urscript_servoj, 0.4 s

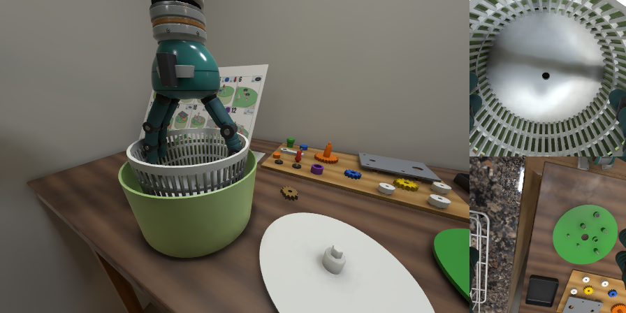R joints 96 125 -59 126 124 -103 -61, 241 -415 303, 0 1 -100, 0 100 1, 126, tips 0 -75 146, 12 74 147, -12 74 147. L joints 87 58 -67 116 -89 90 -14, 404 139 113, 1 0 -100, -1 -100 0, 123, tips 0 68 147, 12 -72 147, -12 -72 147. Torso joints 477. Base. Head 14 24. Camera 198 22 214, 89 22 -41, 24 -97 0
servoj([1.6755, 2.1778, -1.0383, 2.1912, 2.1590, -1.8014, -1.0607]) # right
rq_move(0) # right
set_thumb([0.000, -0.075, 0.146]) # right
set_index([0.012, 0.074, 0.147]) # right
set_middle([-0.012, 0.074, 0.147]) # right
servoj([1.5104, 1.0146, -1.1729, 2.0208, -1.5521, 1.5777, -0.2520]) # left
rq_move(6) # left
set_thumb([0.000, 0.068, 0.147]) # left
set_index([0.012, -0.072, 0.147]) # left
set_middle([-0.012, -0.072, 0.147]) # left
set_torso([0.477])
set_base([0.000, 0.000, 0.0000])
set_head([0.2444, 0.4208])

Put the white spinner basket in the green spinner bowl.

servoj([1.4720, 1.0022, -1.1961, 2.0207, -1.6025, 1.5473, -0.2513]) # left
rq_move(0) # left
set_thumb([0.000, 0.095, 0.133]) # left
set_index([0.012, -0.091, 0.138]) # left
set_middle([-0.012, -0.095, 0.135]) # left
